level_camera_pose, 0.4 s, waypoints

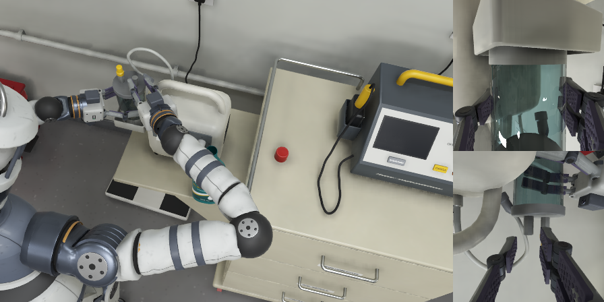R -146 840 665, -45 27 85, -88 1 -47, 30. L -181 967 712, 93 17 32, -32 0 95, 77. Camera 1132, 8 86 50, 100 -9 0
R464710416455527585412501453030 L455742428593517532468500595077

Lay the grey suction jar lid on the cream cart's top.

R460712423455528585412500453030 L455742428593517532468500595060
